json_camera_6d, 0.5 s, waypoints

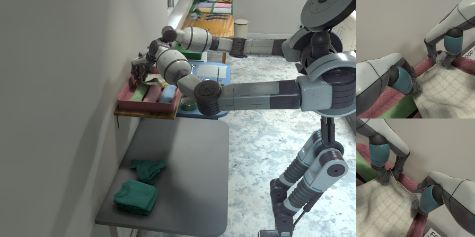R -191 -292 1830, -12 88 47, -98 -4 -17, 0, tips 23 52 151, 31 71 155, 6 71 154. L -208 -232 1721, -8 75 66, 91 32 -26, 0, tips 23 -45 154, 31 -65 156, 5 -65 155. Base. Camera 1892, -1 -83 -56
{"right": {"position": [-0.191, -0.292, 1.830], "rotation": [0.129, 0.479, -0.868, -0.985, -0.042, -0.170], "gripper": 0.000, "thumb": [0.023, 0.052, 0.151], "index": [0.031, 0.071, 0.155], "middle": [0.006, 0.071, 0.154]}, "left": {"position": [-0.208, -0.232, 1.721], "rotation": [0.401, -0.579, 0.710, 0.913, 0.318, -0.257], "gripper": 0.000, "thumb": [0.023, -0.045, 0.154], "index": [0.031, -0.065, 0.156], "middle": [0.005, -0.065, 0.155]}, "base": [0.000, 0.000, 0.000]}

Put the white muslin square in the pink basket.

{"right": {"position": [-0.189, -0.297, 1.828], "rotation": [0.131, 0.483, -0.866, -0.986, -0.030, -0.166], "gripper": 0.015, "thumb": [0.021, 0.040, 0.153], "index": [0.030, 0.075, 0.155], "middle": [0.005, 0.074, 0.154]}, "left": {"position": [-0.207, -0.235, 1.717], "rotation": [0.403, -0.577, 0.711, 0.913, 0.308, -0.267], "gripper": 0.003, "thumb": [0.021, -0.047, 0.153], "index": [0.030, -0.070, 0.154], "middle": [0.006, -0.070, 0.154]}, "base": [0.000, 0.000, 0.000]}
